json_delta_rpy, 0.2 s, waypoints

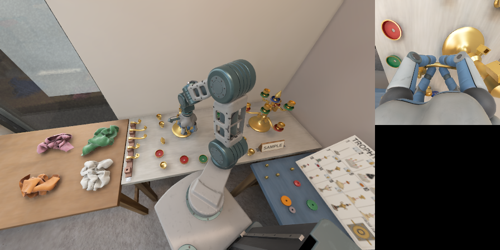R 424 -146 889, 3 -1 -100, 53 -85 2, 17, tips 0 -18 157, 18 0 157, 0 18 157, -19 0 157. Base. Head -33 51. Camera 4 121 1549, 53 -34 -77, -54 -84 0

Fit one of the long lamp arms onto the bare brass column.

{"arm": {"position": {"x": 0.0, "y": 0.9, "z": -11.0}, "rotation": {"roll": -0.1, "pitch": -1.1, "yaw": 0.0}, "grip": 0.02, "thumb": {"thumb_x": 0.0, "thumb_y": 12.2, "thumb_z": -5.7}, "index": {"index_x": -18.7, "index_y": 0.0, "index_z": -10.4}, "middle": {"middle_x": -1.0, "middle_y": -19.8, "middle_z": -10.8}, "ring": {"ring_x": 19.5, "ring_y": 0.0, "ring_z": -10.4}}, "base": {"forward": 0.3, "left": 0.0, "turn_left": 0.0}, "head": {"pan": 0.8, "tilt": 0.0}}
